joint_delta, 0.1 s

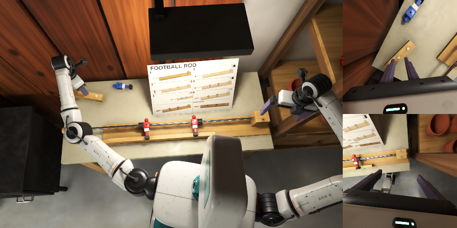R joints 149 43 -123 93 -50 100 -139, 414 -258 303, 0 0 -100, 0 -100 0, 128. L joints 84 66 -64 44 -106 103 -60, 450 653 92, 0 -2 -100, -58 -81 2, 34. Torso joints 212. Base. Camera 9 108 1216, 33 6 -94, 19 -98 0

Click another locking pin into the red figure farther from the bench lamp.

L486498497499500479501500 B500500500
